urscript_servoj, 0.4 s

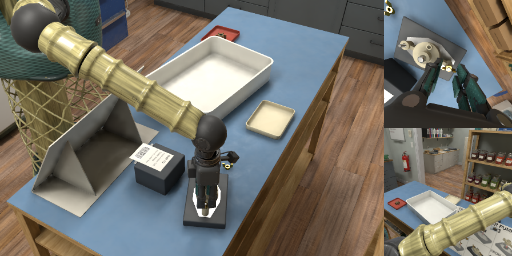R joints 137 55 9 70 -49 -67 -25, 734 -767 102, 0 0 -100, 22 -98 -1, 34. Torso joints 579. Base. Camera 798 -1484 989, -11 74 -67, 99 14 0
servoj([2.3971, 0.9594, 0.1527, 1.2256, -0.8633, -1.1607, -0.4361])
rq_move(178)
set_torso([0.579])
set_base([0.000, 0.000, 0.0000])

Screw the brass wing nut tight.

servoj([2.3648, 1.0301, 0.2848, 1.2237, -0.9837, -1.2160, -1.2714])
set_torso([0.581])
set_base([0.000, 0.000, -0.0004])
